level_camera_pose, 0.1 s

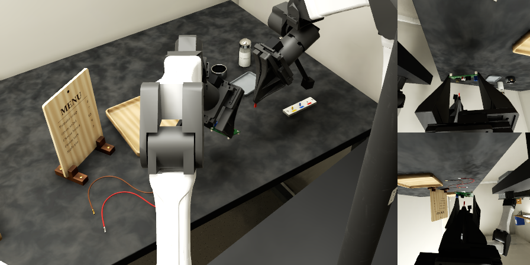R 108 760 929, -74 45 -50, 48 -15 -86, 0. L 16 794 862, 49 79 37, -73 14 67, 59. Camera 903, -3 68 73, 100 4 0
R527690482426545450548485414000 L504698465549579537427514567059

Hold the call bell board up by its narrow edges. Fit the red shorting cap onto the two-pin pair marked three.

R522688478434543438563485423000 L503698465549579537427514567049
